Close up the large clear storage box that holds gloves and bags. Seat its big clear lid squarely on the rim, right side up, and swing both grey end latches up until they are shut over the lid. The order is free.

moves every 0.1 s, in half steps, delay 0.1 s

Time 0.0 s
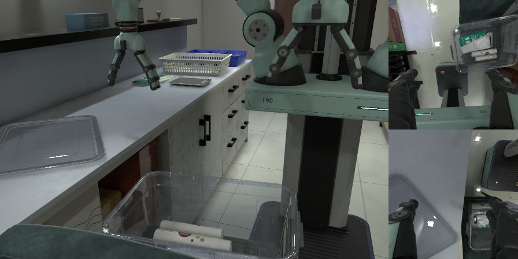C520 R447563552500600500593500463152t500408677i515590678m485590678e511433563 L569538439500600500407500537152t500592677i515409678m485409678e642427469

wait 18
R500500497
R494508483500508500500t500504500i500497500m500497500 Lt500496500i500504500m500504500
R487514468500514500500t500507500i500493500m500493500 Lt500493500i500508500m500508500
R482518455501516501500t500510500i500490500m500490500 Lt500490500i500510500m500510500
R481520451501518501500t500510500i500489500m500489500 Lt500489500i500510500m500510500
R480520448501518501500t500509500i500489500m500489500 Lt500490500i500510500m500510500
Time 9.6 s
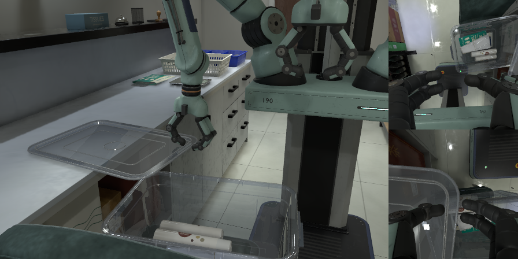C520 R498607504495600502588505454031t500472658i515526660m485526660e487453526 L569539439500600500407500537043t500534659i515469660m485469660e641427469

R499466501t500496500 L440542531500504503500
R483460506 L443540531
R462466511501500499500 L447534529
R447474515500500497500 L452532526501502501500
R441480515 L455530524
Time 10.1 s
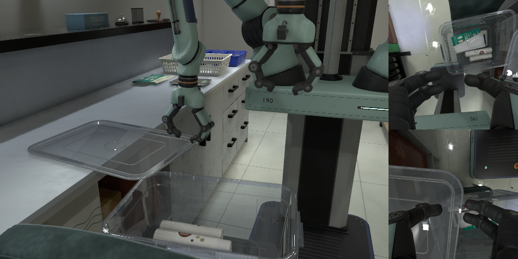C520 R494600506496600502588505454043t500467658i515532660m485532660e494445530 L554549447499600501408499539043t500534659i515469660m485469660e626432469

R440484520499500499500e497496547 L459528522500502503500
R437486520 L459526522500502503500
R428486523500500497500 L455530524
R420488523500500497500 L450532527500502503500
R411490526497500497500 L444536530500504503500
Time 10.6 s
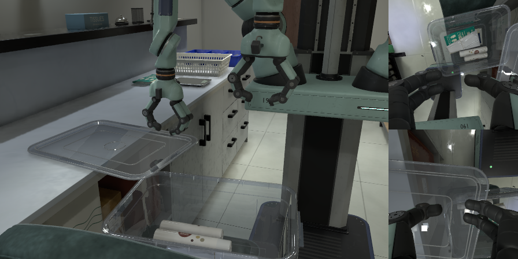C520 R477595511498600501588503453043t500467658i515532660m485532660e494444541 L542557453498600501409498540043t500534659i515469660m485469660e615438470

R403492529497500497500 L438540532
R397492532 L436542533501502501500
R396494531499500499500 L434542534500504503500e446544507
R397496532499500499500 L436544533500504503500
R397498532500500497500 L437544534
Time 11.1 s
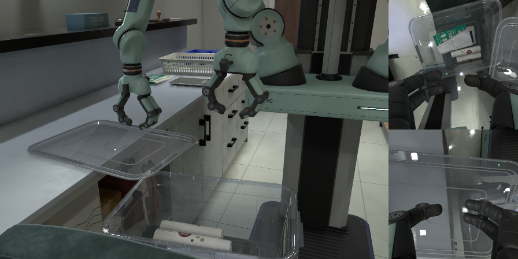C520 R451593518500600500588500453043t500467658i515532660m485532660e488449552 L525567462497600502410497543043t500534659i515469660m485469660e600449473

R396500531500500497500 L436544535500502503500
R396502531499500499500 L436544535502504504500
R397504532499500499500e462558528 L438544532
R396504531499502499500e461566526 L438544532500502503500
R397506532499502499500 L438546532500504503500
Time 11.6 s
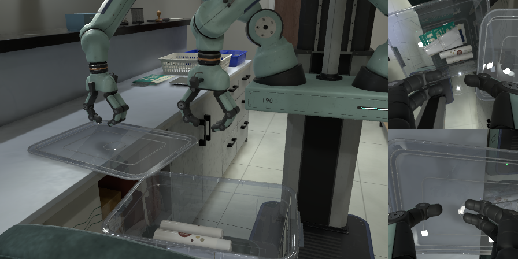C520 R423593527504600499588496453043t500467658i515532660m485532660e478463558 L508579471496600503411495546043t500534659i515469660m485469660e586463477

R403508529499500499500 L440546531
R410510527499500499500 L447544527502502504500
R417512523 L454540525
R423512523 L458538524500502503500
R431512520499500501500 L461538521
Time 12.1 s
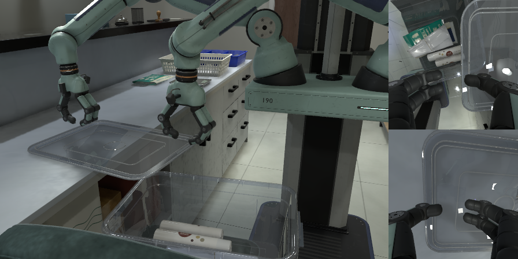C520 R398595534507600497587493452043t500467658i515532660m485532660e468483559 L493591479495600503412494547043t500534659i515469660m485469660e575480482

R438514518 L468536516
R452514515 L475528512
R476508508 L489514506
R493500502
hold
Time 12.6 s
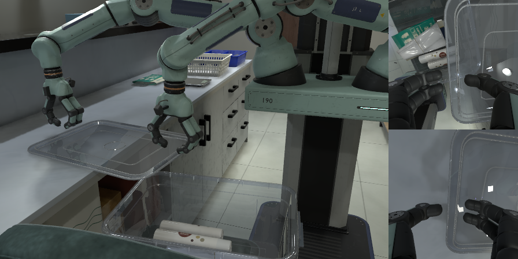C520 R385599539507600496587492452043t500467658i515532660m485532660e463500555 L486599483494600503413494548043t500534659i515469660m485469660e570493486

L500500500
hold
hold
R500516500t500499500i500497500m500497500 L500516500t500496500i500502501m500502501
R499532501500502500500t500502500i500495500m500495500 L499532501t500494500i500505501m500505501
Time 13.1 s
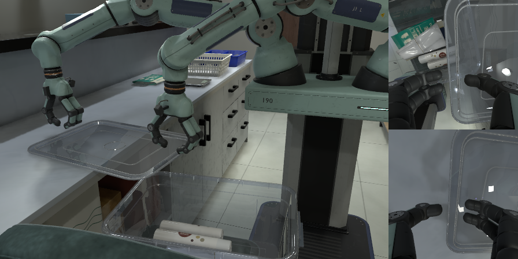C520 R384599539506600496587493452043t500467658i515532660m485532660e463500555 L486599483494600503413493548043t500534659i515469660m485469660e571493486

R499538501 L500538500t500494500i500505500m500505500
R501530501t500505500i500495500m500495500 L499530499t500496500i500505500m500505500
R501520501t500505500i500495500m500495500 L501522499t500497500i500506500m500506500
R500514500i500495500m500495500 L500514500
Rt500503500i500495500m500495500 Lt500498500i500505500m500505500
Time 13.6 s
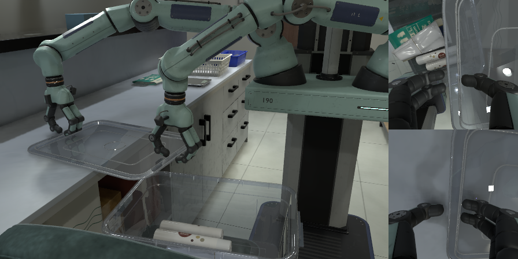C520 R384606539506600496587493451033t500470658i515526660m485526660e462505554 L485607483494600503413493548030t500527659i515475660m485475660e569499486

R500502500t500503500i500501500m500501500 L503504500500502500500t500498500i500505500m500505500
Rt500504500 Lt500501501i500505500m500505500
Rt500504500 Lt500502500i500505500m500505500
Rt500504500 Lt500499500i500501499m500501499
Rt500504500 L500502500t500496498i500502498m500502498
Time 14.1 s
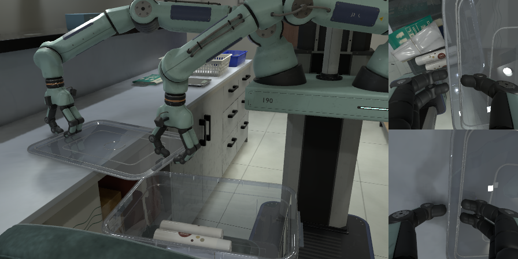C520 R384607539506600496587493451027t500476659i515525660m485525660e462506554 L485608483494600503413493549023t500527658i515481661m485481661e569499486

Rt500504500 Lt500493498i500503498m500503498
Rt500499499i500499500m500499500 Li500504498m500504498
R501498499t500501498i500497499m500497499 L503500500t500494499i500505498m500505498
R508488491500498500500t500503497i500495499m500495499 L511490494500498500500i500506498m500506498
R518478478 L522480485t500494498
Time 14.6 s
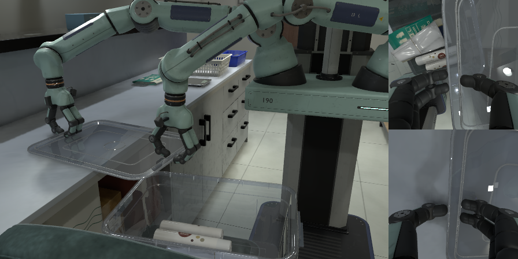C520 R385607539506600496587493451024t500478658i515524659m485524659e462506554 L486608483494600503413493549022t500525658i515481660m485481660e569499486

R534472455500496500500t500504498 L543472469500496500500e523438467
R552476434500494500500t500503499i500497499m500497499 L564478456500494500500
R562486421500492500500t500503499m500497499 L574486449500492500500
R566494419500492500500t500502500i500497499 L577494446500492500500
R568500418500492500500t500498503i500499502m500499502 L577496446501492499500
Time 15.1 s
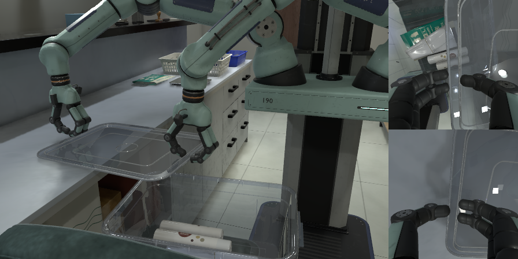C520 R396602524506600497590493456014t500483656i515520658m485519658e465491553 L500603473493600503411493544021t500525659i515482660m485481660e575483478

R568500418500492500500t500501503i500497502m500497502 L579498443501492499500
R555498431i500497502 L565498455499494499500
R528498465t500504500i500496500m500495500 L534498479499496499500
Rt500504500i500495500m500495500 L506498497
Rt500504500i500495500m500495500
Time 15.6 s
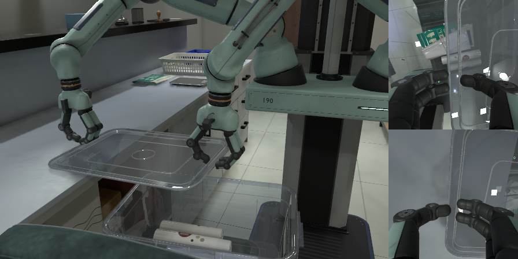C520 R409602508506600497591494460008t500485658i515516660m485515660e468482546 L515603462493600503408493540021t500525659i515482660m485481660e583472470

R500500500i500495500m500495500 L500500500
Rt500503500i500495500m500495500
Rt500496500i500503500m500504500
R500500500t500492500i500508500m500509500
Rt500488500i500512500m500513500
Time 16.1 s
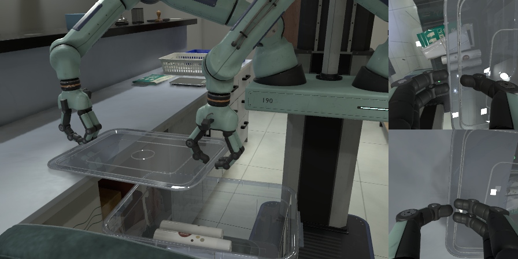C520 R409603508506600497591493460002t500487658i515511660m485511660e468482547 L515603463494600502408493540021t500525659i515482660m485481660e583473470

Rt500488500i500513500m500513500
Rt500488501i500513500m500512500
Rt500491502
Rt500494501m500505500
Rt500498500
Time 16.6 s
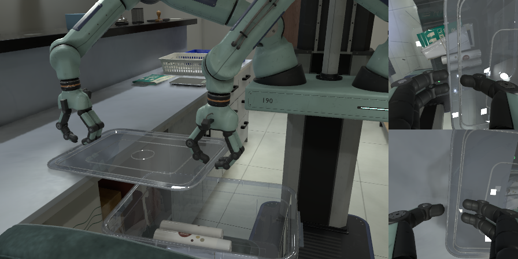C520 R409603508506600497591493460036t500470660i515529660m485528660e468482547 L515603462494600502408493540021t500525659i515482660m485481660e583473470

Rt500500499
Rt500500499
R500502503
R502508510500502500500
R503514514t500503500i500497500m500497500
R503518511500502500500t500505500i500495500m500495500
R502518504t500505500i500495500m500495500
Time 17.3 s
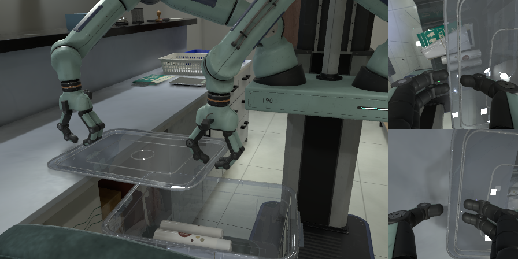C520 R409604510506600497591493459038t500469659i515529660m485529660e467482547 L515603463494600502408493540021t500525659i515482660m485481660e583473470

R501514501i500495500m500495500
R500508500t500502500i500495500m500495500
Rt500502500i500495500m500499500
Rt500503500i500501500m500501500
Rt500504500i500501500
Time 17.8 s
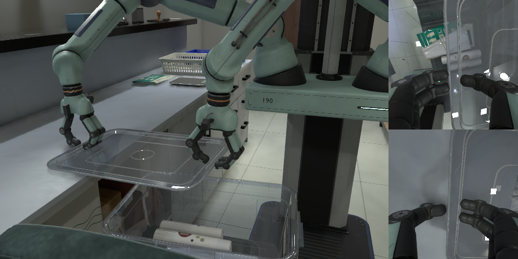C520 R409607510506600497591493459026t500475659i515523660m485523660e467484547 L514603463494600502408493540021t500525659i515482660m485481660e583473470

Rt500504500
Rt500504500 L501498499
Rt500499500m500499500
Rt500500499i500497499m500497499
Rt500503497i500495498m500495498
Rt500505497i500494498m500495498
hold
Rm500496498
hold
R500496500
R500490500
R500482500
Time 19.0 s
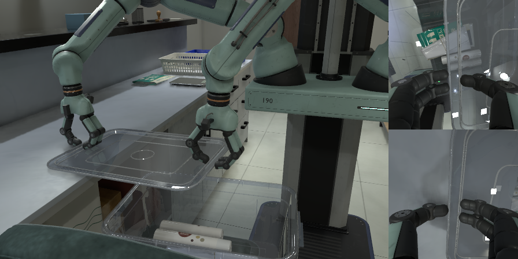C520 R409607510506600497591493459022t500479658i515523660m485523659e467484547 L514603462494600502408493540021t500525659i515482660m485481660e583473470

R500476500
R500476500
hold
R500494500
hold
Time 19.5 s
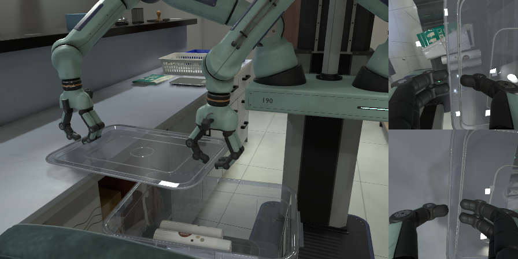C520 R409603510506600497591493459022t500479658i515523660m485523660e468481548 L514603462494600502408493540021t500525658i515482660m485481660e583473470

hold
R514496483501498499500 L518498490500498500500
R530496463501496499500 L538498475500496500500
R547494440500494500500 L557498461503494500500
R558494428500494500500 L568496452503494500500
R559496424501492499500 L571496452500492500500
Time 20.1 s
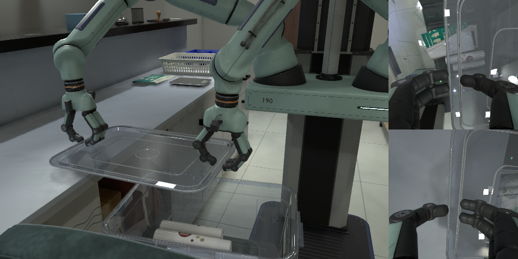C520 R415602503506600498592493461022t500479658i515523660m485523660e469479544 L521603458493600503407493537021t500525658i515482660m485481660e587469467

R556498427501492499500 L568498455500492500500
R556498429500494500500 L564500456501492499500
R556498429500494500500 L565500455500494497500
R555498428500492500500t500504499i500494498m500495499 L565498455499494499500e537482467
R556500429500492500500 L564498456499492499500
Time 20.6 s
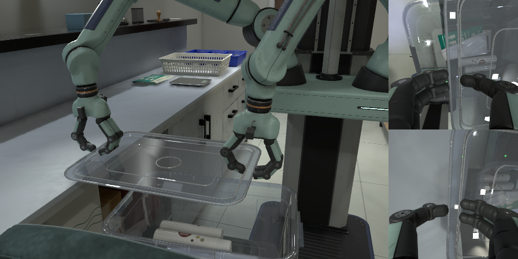C520 R430602484506600499594494467022t500479658i515523660m485523659e472474533 L539603446493600503405493531021t500525658i515482660m485481660e596463458

R556500429499494499500 L564498456500492500500
R557502432499494499500 L566502458500494500500
R561518451 L566518466
R563536472500498500500 L566540477
R548560488 L549560486
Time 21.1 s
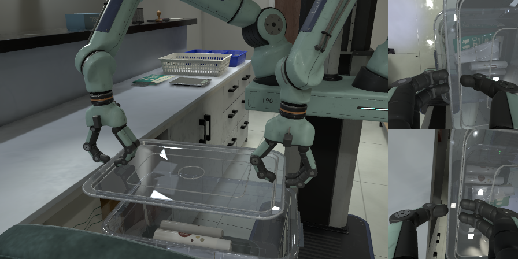C520 R446604466507600499596493472021t500479658i515522660m485523660e474474522 L557604434493600502404493526021t500525658i515482660m485481660e606459449

R530574492e485544481 L530574492
R511576497 L514576497
R503564500 L504564498
R501536501 L503536500
hold
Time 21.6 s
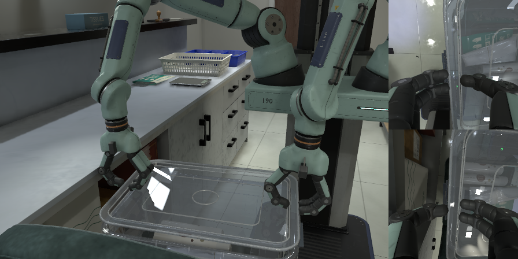C520 R453621464507600499596493472021t500479658i515523660m485523660e472484517 L564622432493600503404493526021t500525658i515482660m485481660e601471444

L500498500
hold
R500500500 L500500500
R499506499 L500506500499498499500
R499512499497500500500 L500512500497498500500
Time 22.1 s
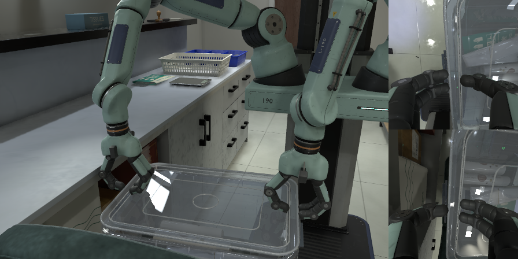C520 R453623464507600499596493472021t500479658i515522660m485523660e471485516 L564624432493600502404493526021t500525658i515482660m485481660e601472443

R497516500 L499516501
R499518501 L501518501
R500518500 L501518501
R500516500 L503516500
L501510499
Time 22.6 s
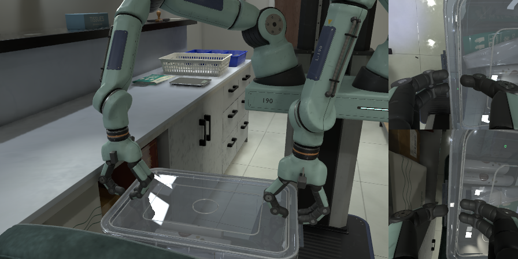C520 R453628464507600498596493472021t500479658i515522660m485523660e470488516 L564628433493600501403493525021t500525658i515482660m485481660e598476444

R500502503i500494497m500495498
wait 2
Rt500503499i500495498m500496498 Lt500495498i500503499m500504499
R500500500t500501499i500498499m500499499 L500502500t500498500i500501500m500501500
Rt500499500i500501500m500501500 Lt500501500i500499500m500499500
hold
Rt500499500i500501500m500501500 Lt500501500i500499500m500499500
R500496500t500499500i500501500m500501500 L501496501t500501500i500499500m500499500
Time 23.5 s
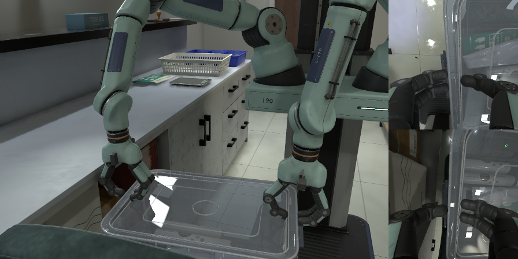C520 R453628464507600498596493473024t500478658i515524660m485524660e470489515 L564629432493600501403493525023t500526658i515481660m485480660e598476444

R500472500t500496500i500503500m500503500 L501472501t500504501i500497500m500497500
R501442501i500503500m500504500 L500442500t500501500i500498500m500498500
R501424501t500496500i500502500m500502500 L500426500t500504500i500494500m500494500e536442506
R501428501m500499500 L503428500501500501500t500506501i500491500m500492500e541444501
R500456503494510497500t500495501i500503500m500502500 L508454497504502510500t500509503i500489500m500489500
